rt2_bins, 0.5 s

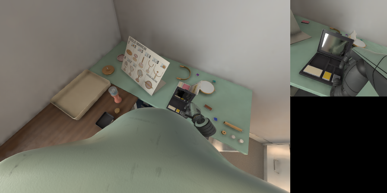R 380 -234 29, 14 28 -95, 89 -45 0, 21, tips 22 28 129, 23 84 131, 8 52 90, -13 48 80. Base. Camera 94 9 719, 47 7 -88, 15 -99 0

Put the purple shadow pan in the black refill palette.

0 180 129 195 89 121 126 209 128 128 128 128 128 128 128 128 128 128 128 128 128 128 128
